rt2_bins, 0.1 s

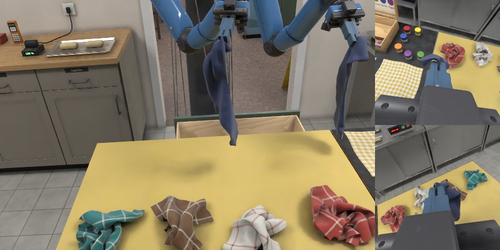R 593 53 1246, 86 -31 -41, -34 -94 0, 3. L 525 440 1185, 84 7 -53, 8 -100 0, 3. Base. Camera 1493 -18 1547, -84 -4 -54, -1 100 -7

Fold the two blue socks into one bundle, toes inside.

0 128 128 128 128 128 128 255 127 128 128 128 128 128 255 128 128 128
